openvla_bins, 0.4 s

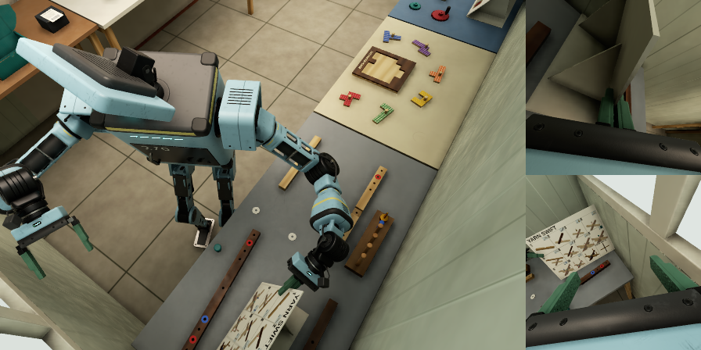R -484 208 834, 48 87 13, -83 49 -25, 110. L 62 355 1029, -68 71 19, -73 -67 -16, 3. Base. Camera 1240, -4 -50 -86

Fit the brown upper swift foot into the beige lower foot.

128 128 128 128 128 128 255 142 111 139 129 127 128 0 128 128 128
